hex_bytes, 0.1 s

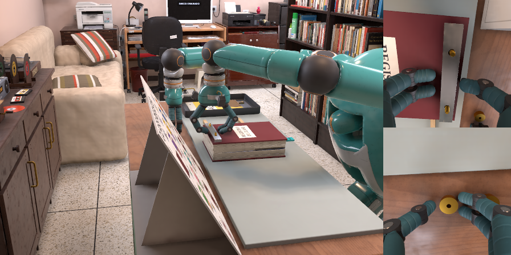R -60 470 1282, 0 100 1, 18 1 -98, 32, tips 0 -25 145, 12 24 146, -12 24 147. L 64 419 1105, 0 100 -1, -98 0 -18, 30, tips 0 24 129, 12 -23 131, -12 -23 130. Base. Camera 488, 0 34 94, 100 0 0

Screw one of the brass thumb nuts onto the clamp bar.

800800800800800800CA88008387FF8007CE7FF8007C17FA800800800800800800C31800800800800800800800800800800800800
